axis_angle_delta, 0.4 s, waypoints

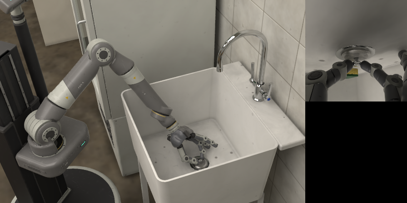R 611 335 581, 69 -11 -71, 25 96 10, 15, tips 0 -19 175, 30 97 176, 0 19 178, -30 97 176. Camera 1092 -853 2045, -38 65 -65, 89 45 -7

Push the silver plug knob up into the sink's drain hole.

position: 0.0 0.0 0.4; rotation: 0.48 0.66 -0.58 0.1; gripper: 2.7; thumb: 0.0 -1.1 0.0; index: 0.0 0.6 -0.4; middle: 0.0 1.0 0.0; ring: 0.0 0.6 -0.4
